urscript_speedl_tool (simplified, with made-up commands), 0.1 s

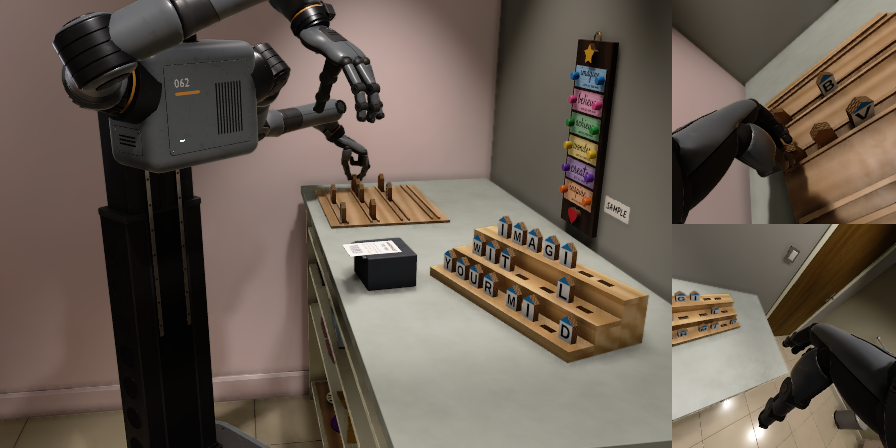R 16 160 1125, 0 100 0, 76 0 -65, 96, tips 17 -13 122, 29 106 123, 6 107 125, -18 107 121. L 58 518 2130, 0 100 0, -99 0 -17, 15, tips 16 -31 124, 25 -62 125, 6 -62 125, -13 -40 67. Base. Camera 1400, 0 30 95, 100 1 0

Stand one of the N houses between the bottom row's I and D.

right: speedl(in_tool([0.000, 0.000, 0.000, 0.00, 0.00, 0.00]), a=5)
right: rq_move(0)
right: set_thumb([0.000, 0.000, 0.000])
right: set_index([0.000, 0.000, 0.000])
right: set_middle([0.000, 0.000, 0.000])
right: set_ring([0.000, 0.000, 0.000])
left: speedl(in_tool([0.000, 0.000, 0.000, 0.00, 0.00, 0.00]), a=5)
left: rq_move(255)
left: set_thumb([0.000, -0.028, -0.010])
left: set_index([-0.003, 0.035, -0.008])
left: set_middle([0.000, 0.030, -0.009])
left: set_ring([0.000, 0.000, 0.000])
set_base([0.000, 0.000, 0.00])
